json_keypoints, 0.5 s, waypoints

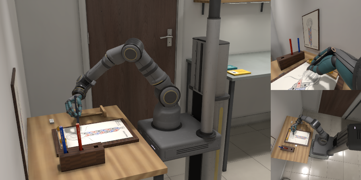R 478 -26 103, -11 78 -62, 93 31 22, 4, tips 13 30 104, 18 48 105, 3 45 105. Base. Camera 639 1172 613, -32 -89 -32, -94 34 -1
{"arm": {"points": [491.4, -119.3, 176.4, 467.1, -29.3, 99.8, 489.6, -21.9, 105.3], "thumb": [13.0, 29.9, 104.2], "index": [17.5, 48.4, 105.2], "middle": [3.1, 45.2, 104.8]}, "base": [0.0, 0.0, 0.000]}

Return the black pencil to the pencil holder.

{"arm": {"points": [453.9, 75.7, 260.2, 441.5, 125.7, 151.4, 461.4, 127.5, 151.8], "thumb": [13.0, 37.9, 102.2], "index": [16.8, 42.3, 103.2], "middle": [4.1, 44.2, 103.8]}}
